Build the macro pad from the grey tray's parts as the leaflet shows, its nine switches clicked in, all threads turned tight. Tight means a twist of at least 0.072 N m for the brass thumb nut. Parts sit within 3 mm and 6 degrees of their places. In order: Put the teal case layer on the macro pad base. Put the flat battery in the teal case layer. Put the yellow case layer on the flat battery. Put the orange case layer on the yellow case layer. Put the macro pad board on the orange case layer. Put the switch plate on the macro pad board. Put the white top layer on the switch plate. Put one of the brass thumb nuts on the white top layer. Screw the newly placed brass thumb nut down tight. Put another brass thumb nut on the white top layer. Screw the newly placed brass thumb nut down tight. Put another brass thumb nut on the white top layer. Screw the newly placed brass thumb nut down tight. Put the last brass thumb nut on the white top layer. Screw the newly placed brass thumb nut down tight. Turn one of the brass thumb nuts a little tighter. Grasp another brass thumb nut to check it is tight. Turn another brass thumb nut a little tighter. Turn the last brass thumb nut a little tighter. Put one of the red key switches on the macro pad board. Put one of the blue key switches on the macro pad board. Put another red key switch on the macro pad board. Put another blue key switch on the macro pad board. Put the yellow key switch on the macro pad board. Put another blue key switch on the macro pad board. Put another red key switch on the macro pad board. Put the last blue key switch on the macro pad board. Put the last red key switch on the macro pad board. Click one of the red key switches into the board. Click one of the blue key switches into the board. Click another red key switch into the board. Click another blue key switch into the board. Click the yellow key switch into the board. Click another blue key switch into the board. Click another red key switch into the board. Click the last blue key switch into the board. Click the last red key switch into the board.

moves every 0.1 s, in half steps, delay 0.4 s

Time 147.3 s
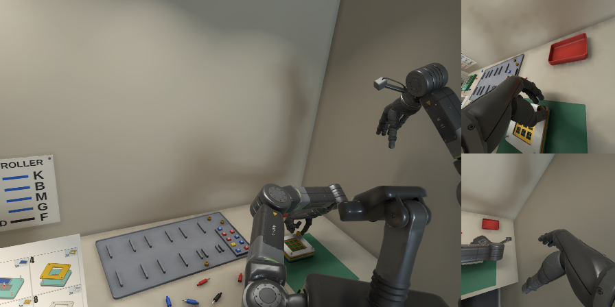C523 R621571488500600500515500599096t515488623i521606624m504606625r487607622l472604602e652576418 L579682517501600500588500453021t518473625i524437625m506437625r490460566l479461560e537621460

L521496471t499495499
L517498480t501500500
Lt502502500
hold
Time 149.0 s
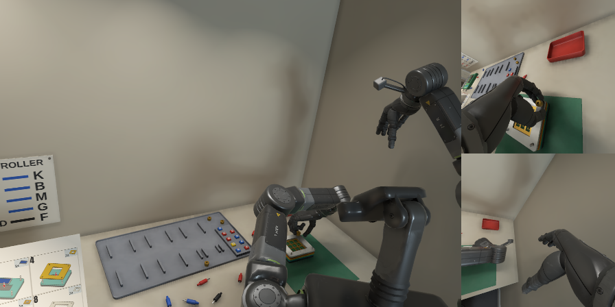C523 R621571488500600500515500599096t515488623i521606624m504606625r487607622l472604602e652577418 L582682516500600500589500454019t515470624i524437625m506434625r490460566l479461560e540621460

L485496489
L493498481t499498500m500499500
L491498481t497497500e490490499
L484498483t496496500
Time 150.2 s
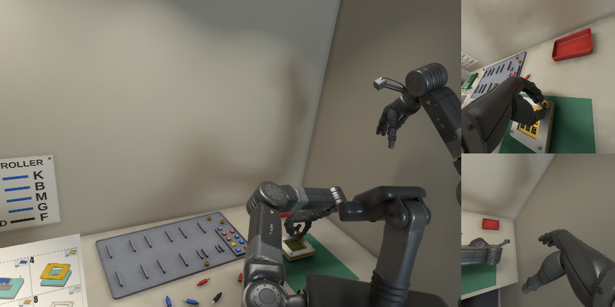C523 R620571488500600500515500599096t515488623i521606624m504606625r487607622l472604602e652576418 L579682513500600500589500454018t513469624i524436625m507436626r490460566l479461560e535619460

L508498521
L507498519i499504500
L509498513i500501500m499502499
L489498509i500499500m499503499
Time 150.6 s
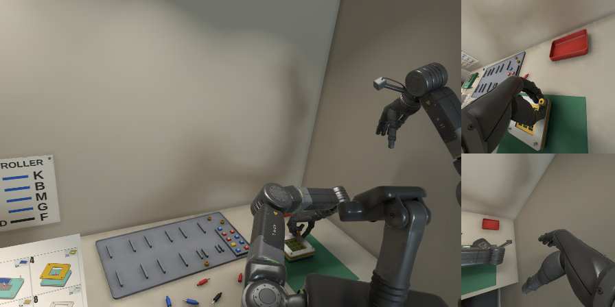C523 R620571488500600500515500599096t515488623i521606624m504606625r487607622l472604602e652576418 L581682514500600500589500454020t514469624i524434625m507436626r490460566l479461560e538620460

L467498506
L467496498
L483496488
L491498482m500499500
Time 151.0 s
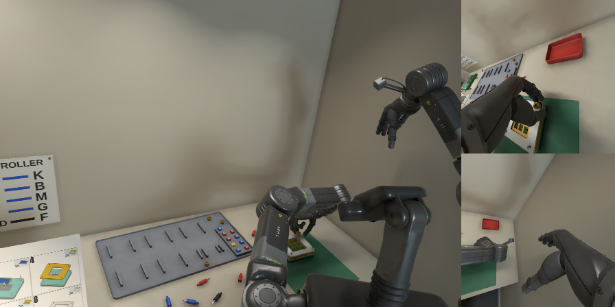C523 R621571488500600500515500599096t515488623i521606624m504606625r487607622l472604602e652576418 L583682518500600500589500454020t515470624i523437625m507434626r490460566l479461560e542622459

L491498481t497497499
L486498483
L486498485t496495499e489492501
L501498477e501488498
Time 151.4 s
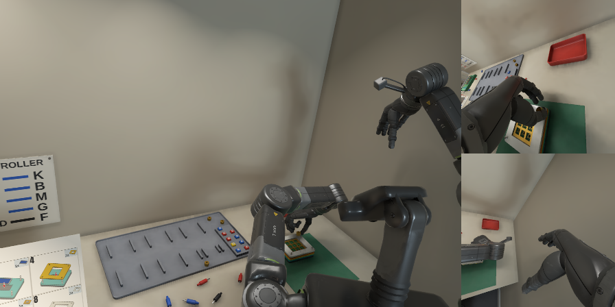C523 R621571488500600500515500599096t515488623i521606624m504606625r487607622l472604602e652576418 L579682518501600500588500453021t517473625i523436625m506437625r490460566l479461560e538621460

L518498470t498494498e511492497
L520496481t500497499e517500499
L512496502t501501500e516510501
L513498512e523514501
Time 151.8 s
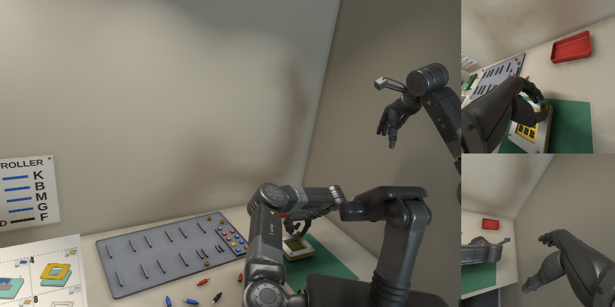C523 R621571488500600500515500599096t515488623i521606624m504606625r487607622l472604602e652576418 L577682515500600500588500453023t515474625i523436625m506436625r490460566l479461560e534620460

L517498514500500500500i501501500e530510499
L514498517
L508498521i500504499
L507498519i500504499m501501500
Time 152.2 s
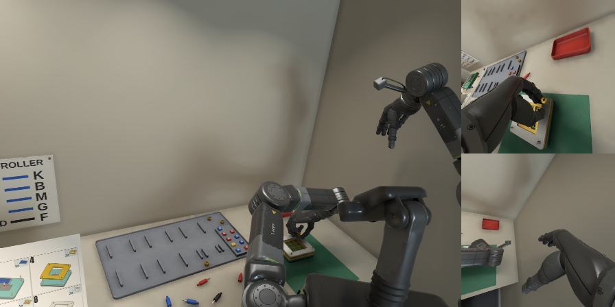C523 R621571488500600500515500599096t515488623i521606624m504606625r487607622l472604602e652576418 L580682512500600500589500454018t514468624i523435626m506436625r490460566l479461560e536619460

L507498513i500501500
L489498509
L469498507m500503499
L467498498
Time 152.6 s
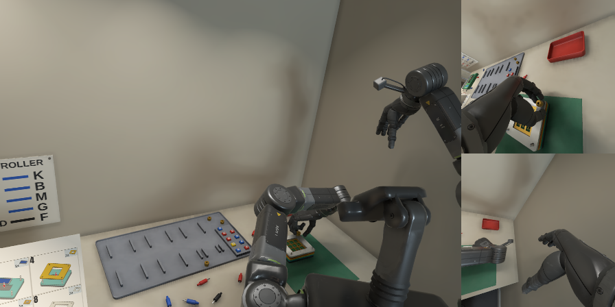C523 R621571488500600500515500599096t515488623i521606624m504606625r487607622l472604602e652576418 L582682516500600500589500454020t515470624i524436626m506434626r490460566l479461560e541621460

L483496488
hold
hold
Lt496497500
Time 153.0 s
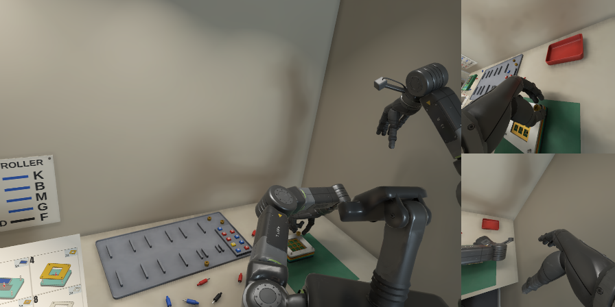C523 R621571488500600500515500599096t515488623i521606624m504606625r487607622l472604602e652576418 L581682519500600500589500454019t515470624i524437626m507436625r490460566l479461560e540622460

Lt496496500
Lt495496499
L494498492t495495499
L491500487
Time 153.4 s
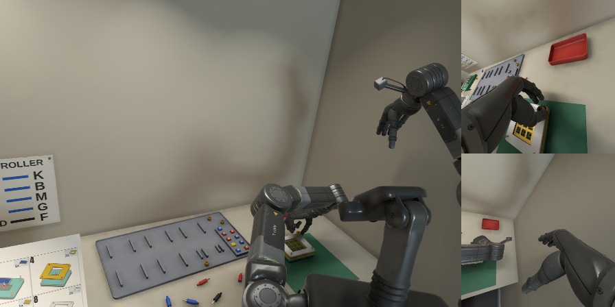C523 R621571488500600500515500599096t515488623i521606624m504606625r487607622l472604602e652576418 L579682518500600500589500454021t518472625i524437626m507437625r490460566l479461560e537621460

L486500485t495494498
L481498486m500499500
L491498482t497493498
L513498473t500494498
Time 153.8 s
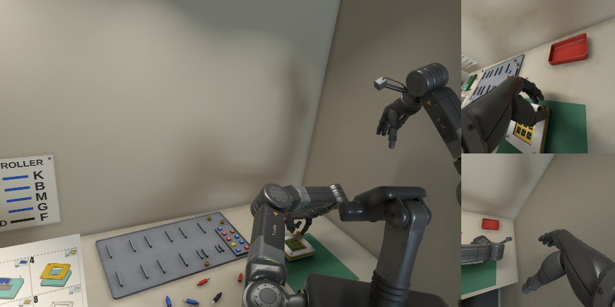C523 R621571488500600500515500599096t515488623i521606624m504606625r487607622l472604602e652576418 L579682517500600500589500454021t517473625i524437626m507437625r490460566l479461560e537621460

L522498475t501497499
L518498491t503502501
L510498507t503504501
L515498513e528502496
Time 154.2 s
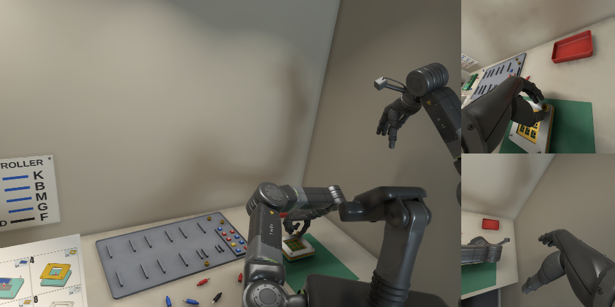C523 R621571488500600500515500599096t515488623i521606624m504606625r487607622l472604602e652576418 L577682515500600500589500454018t511469624i524437626m507436625r490460566l479461560e534620460

L516498515i499502499
L511498520
L507498519
L510498516m500502500
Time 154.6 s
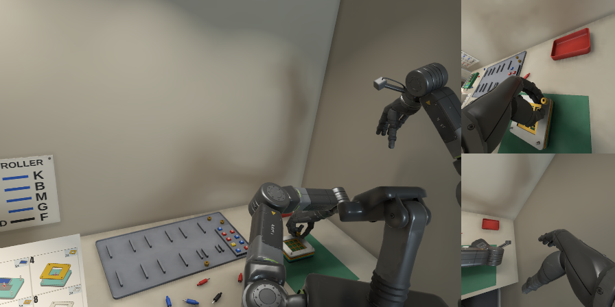C523 R621571488500600500515500599096t515488623i521606624m504606625r487607622l472604602e652576418 L580682513500600500589500454018t514468624i524435626m507436625r490460566l479461560e536620460

L500496513
L476498509
L464498501m500504499
L473498492m500501500
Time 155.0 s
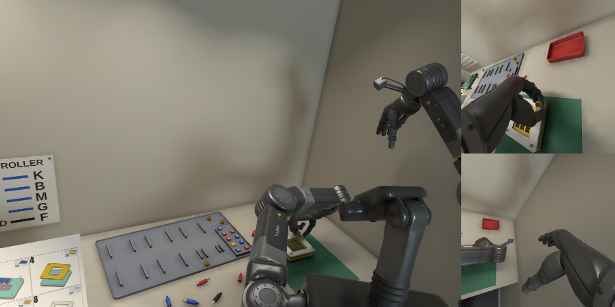C523 R621571488500600500515500599096t515488623i521606624m504606625r487607622l472604602e652576418 L582682517500600500589500454020t515470624i523436625m506434625r490460566l479461560e541621460

L490496484
L491496481m500499500
L489498482t496497500
L483498486
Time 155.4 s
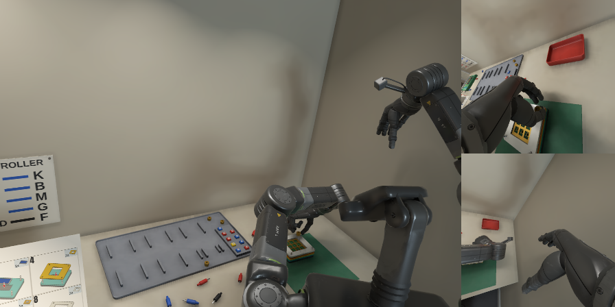C523 R621571488500600500515500599096t515488623i521606624m504606625r487607622l472604602e652576418 L580682519500600500589500454019t515471624i523437625m506437625r490460566l479461560e539621460

L491498482t496495499
L511498472t497494499
L520498475t499494499
L518498491t501500500
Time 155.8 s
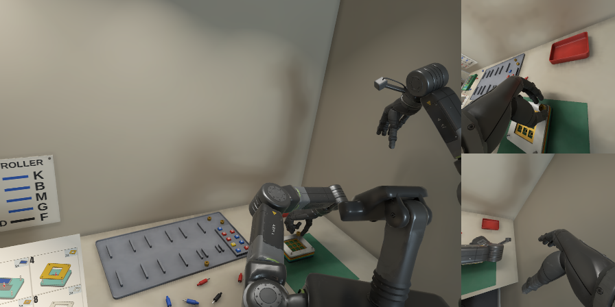C523 R621571488500600500515500599096t515488623i521606624m504606625r487607622l472604602e652576418 L578682516500600500588500453022t517474625i523437625m506437625r490460566l479461560e536620460

L510498507
L515498513t502502500
L516498515i501501500
L512498521i501502500e528504496
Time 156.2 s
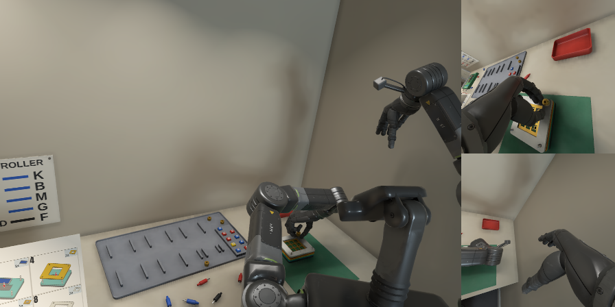C523 R620571488500600500515500599096t515488623i521606624m504606625r487607622l472604602e652576418 L579682512500600500589500454017t513468624i523437625m506436625r490460566l479461560e535620460

L509498519i500503500
L510496516
L498498512
L476498509m500503499
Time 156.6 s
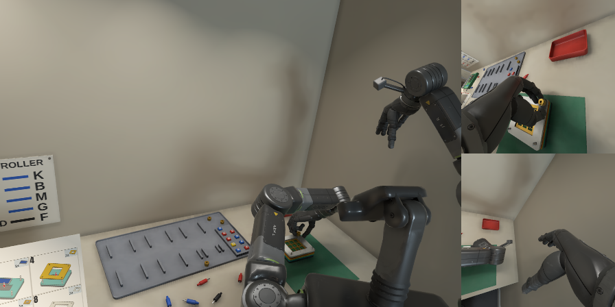C523 R620571488500600500515500599096t515488623i521606624m504606625r487607622l472604602e652576418 L582682515500600500589500454020t515470624i524434626m506436625r490460566l479461560e539621460

L465496504m500503499
L475496492m500501500
L490496484
L491498481t497498500
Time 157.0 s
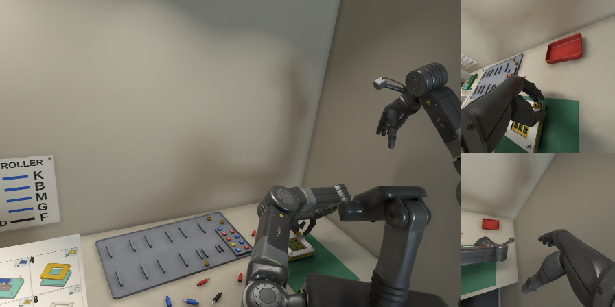C523 R621571488500600500515500599096t515488623i521606624m504606625r487607622l472604602e652576418 L583682518500600500589500454020t515470624i524437626m506434626r490460566l479461560e542622459

L489498482t496497500
L483498486t495496500
L492498491t496495499
L511498497t497494499
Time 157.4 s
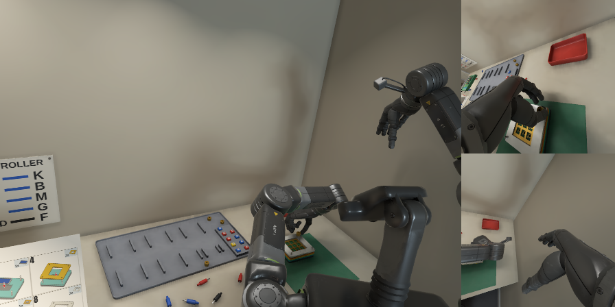C523 R621571488500600500515500599096t515488623i521606624m504606625r487607622l472604602e652576418 L579682518500600500589500453021t518472625i524437626m506437625r490460566l479461560e537621460

L520498502t499494499
L516498501t501495499
Lt502498499m500499500
hold
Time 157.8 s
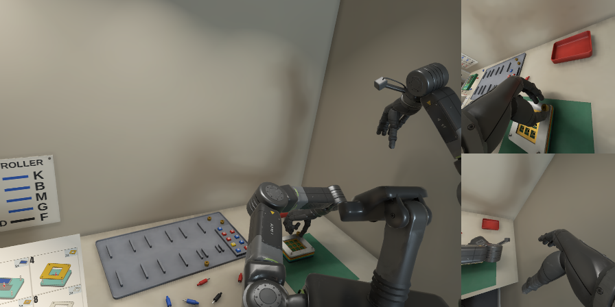C523 R621571488500600500515500599096t515488623i521606624m504606625r487607622l472604602e652576418 L577682515500600500589500454022t514473625i524437626m506437625r490460566l479461560e534620460

Lt502501500
Lt502501500
Lt502501500
L499498497t501501501
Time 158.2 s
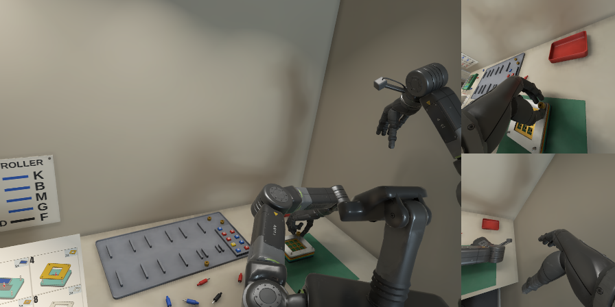C523 R621571488500600500515500599096t515488623i521606624m504606625r487607622l472604602e652576418 L580682516500600500589500454016t513468624i524437626m506437625r490460566l479461560e538621460

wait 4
L500498481
L500498466e490486499
L501498477e496490499
L503498499
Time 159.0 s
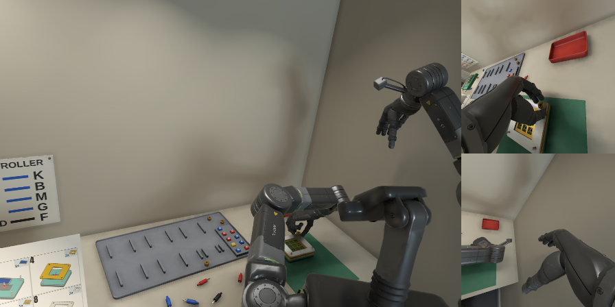C523 R621571488500600500515500599096t515488623i521606624m504606625r487607622l472604602e652576418 L580682516500600500589500454019t515470625i524437626m506436625r490460566l479461560e538621460

L511498512i499503499
L517496514
L516496517
L508498521i500505498
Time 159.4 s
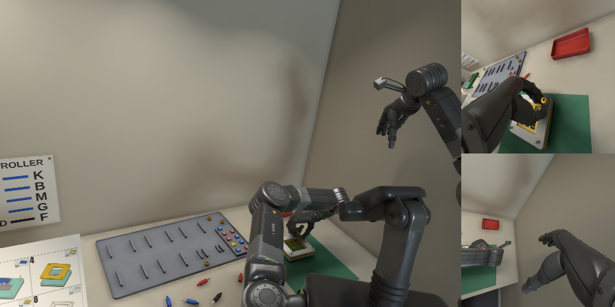C523 R621571488500600500515500599096t515488623i521606624m504606625r487607622l472604602e652576418 L580682512500600500589500454020t515470625i524434626m506436625r490460566l479461560e536619460

L509498519
L508498515i500501500m500503500
L489498509i500498501m500503499
L469498507m500504499
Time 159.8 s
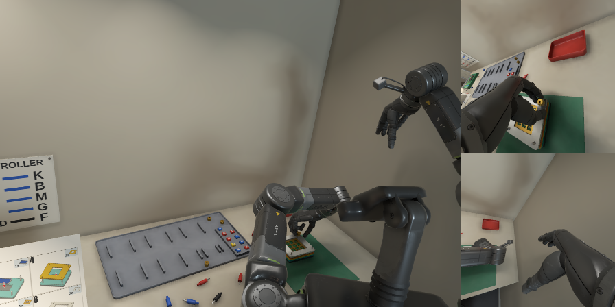C523 R620571488500600500515500599096t515488623i521606624m504606625r487607622l472604602e652576418 L582682515500600500589500454021t515470625i524434626m506435626r490460566l479461560e540620460

L467496498m500503499
L483496488m500501500
L493498481t498499499m500499500
L491498481
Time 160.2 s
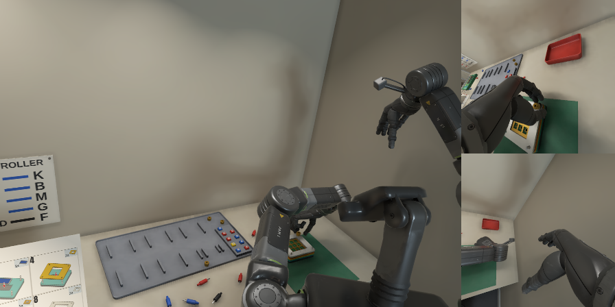C523 R621571488500600500515500599096t515488623i521606624m504606625r487607622l472604602e652576418 L583682518500600500589500454019t515470625i523437625m506435626r490460566l479461560e542622460

L486498483t495498498
L486498485t495496498
L501498477
L518498470t498495499
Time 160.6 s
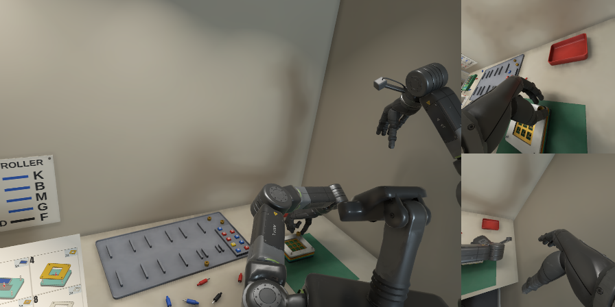C523 R621571488500600500515500599096t515488623i521606624m504606625r487607622l472604602e652576418 L579682517500600500589500453021t519472625i523436625m506437625r490460566l479461560e537621460

L520498481t501499500
L512498502t502501501
L513498512
L519498514
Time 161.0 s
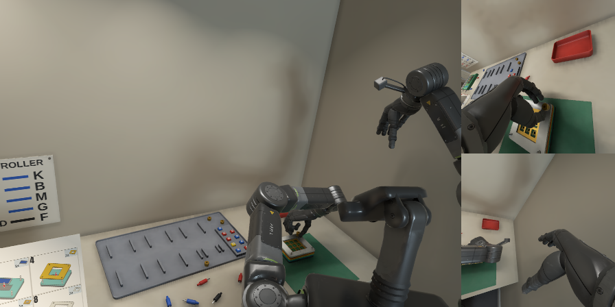C523 R621571488500600500515500599096t515488623i521606624m504606625r487607622l472604602e652576418 L577682514500600500589500454019t513471624i523436625m506436625r490460566l479461560e534620460

L516498517i500503499e530506497
L508498521e526506498
L507498519i500504499e524504497
L508498515i500501500
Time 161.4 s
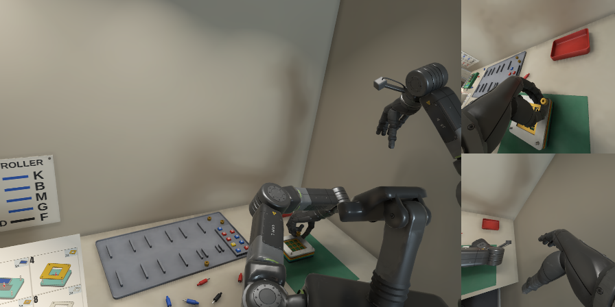C523 R620571488500600500515500599096t515488623i521606624m504606625r487607622l472604602e652576418 L581682513500600500589500454020t514470624i524434626m506436625r490460566l479461560e537621460

L489498509i500499500m500503499
L469498505
L467496498
L483496488
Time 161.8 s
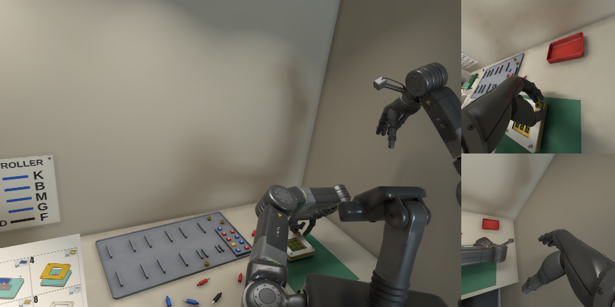C523 R620571488500600500515500599096t515488623i521606624m504606625r487607622l472604602e652576418 L582682517500600500589500454020t515470624i524437625m506434626r490460566l479461560e542621459

L493498483m500500501
L491498481t497497499
L486498483t497496499m500499500
L486498485t496496499
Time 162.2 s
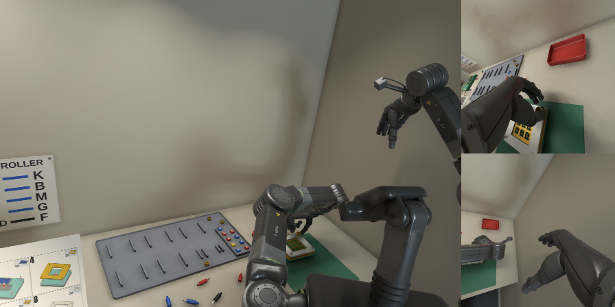C523 R621571488500600500515500599096t515488623i521606624m504606625r487607622l472604602e652576418 L579682519500600500589500453021t516472625i524436625m506437625r490460566l479461560e539621460

L501498477t497495499
L517498472t498494499
L522498482t500498500
L515498500t501501500
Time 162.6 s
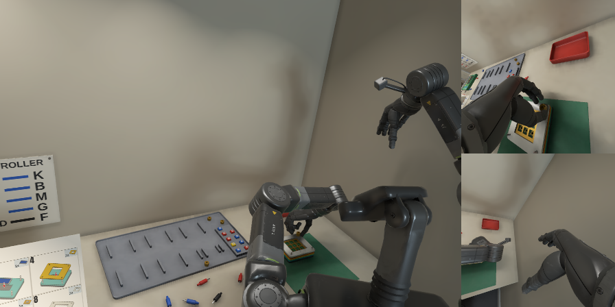C523 R621571488500600500515500599096t515488623i521606624m504606625r487607622l472604602e652576418 L578682516500600500588500453022t516473625i524436625m506437626r490460566l479461560e536620460

L511498512i500501500
L516498515t501502500
L515498519i500503500
L509498519i500504499
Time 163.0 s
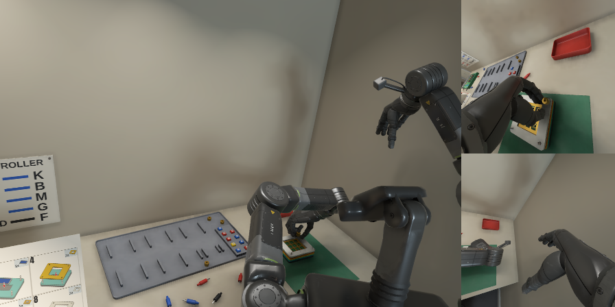C523 R620571488500600500515500599096t515488623i521606624m504606625r487607622l472604602e652576418 L580682512500600500589500454018t513468624i524435625m506436625r490460566l479461560e536620460

L507498519i500504499
L508498515i500501500m500503500
L490498512i500499500
L469498507m500504499
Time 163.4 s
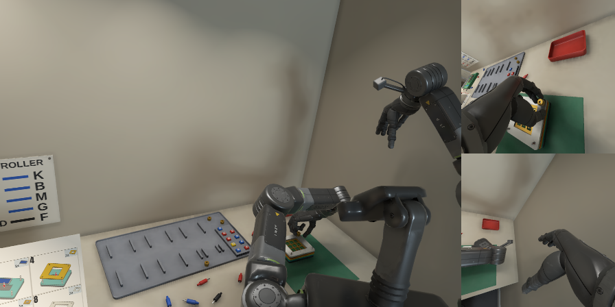C523 R620571488500600500515500599096t515488623i521606624m504606625r487607622l472604602e652576418 L582682515500600500589500454021t514470624i524434626m506435625r490460566l479461560e540621460

L468498503i500499500e474492502
Lm500500499
L494496498t500498500m500499500
hold
